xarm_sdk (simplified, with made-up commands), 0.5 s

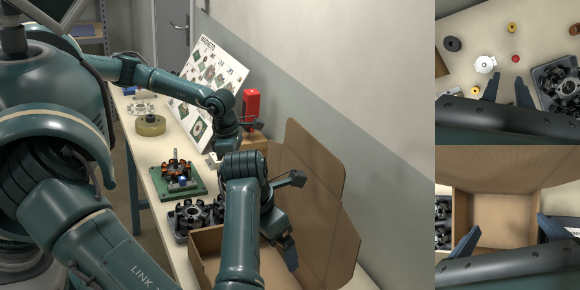R 417 -178 149, 36 10 -93, 26 -97 0, 110. L 499 195 61, 21 -12 -97, -54 -84 -1, 30. Base. Camera 95 -741 720, 30 82 -49, 94 -33 3
right.set_servo_cartesian([417.1, -178.2, 148.6, -179.9, -21.7, 15.0])
right.set_gripper_position(850)
left.set_servo_cartesian([499.2, 195.3, 61.3, -179.3, -14.2, -33.0])
left.set_gripper_position(233)
base.move(0.0, 0.0, 0.0)

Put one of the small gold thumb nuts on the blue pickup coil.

right.set_servo_cartesian([417.0, -178.1, 148.6, -179.9, -21.7, 15.0])
left.set_servo_cartesian([569.4, 163.2, 53.7, -179.4, -23.4, -4.5])
base.move(0.1, 0.0, 0.0)
